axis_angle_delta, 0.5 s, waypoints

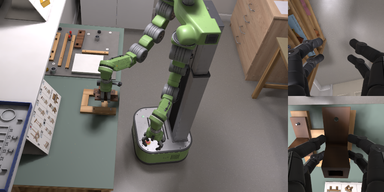R 483 191 115, -1 -3 -100, 14 99 -3, 37, tips 18 -25 146, 18 28 146, -18 28 146, -18 -26 146. L 241 502 39, -1 0 -100, -88 47 1, 50, tips 18 33 146, 18 -33 147, -18 -33 147, -18 33 147. Base. Camera 586 1429 1579, -17 -63 -76, -98 15 10

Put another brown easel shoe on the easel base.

right position: 2.6 2.7 -4.5; rotation: 0.72 -0.69 0.09 0.1; gripper: 2.3; thumb: 0.0 2.4 -0.9; index: 0.0 -3.5 -1.6; middle: 0.0 -3.6 -1.6; ring: 0.0 3.4 -1.4
left position: 0.0 0.0 0.0; gripper: 5.0; thumb: 0.0 0.1 0.0; index: 0.0 -0.1 0.0; middle: 0.0 -0.1 0.0; ring: 0.0 0.0 0.0
base: 0.0 0.0 0.0
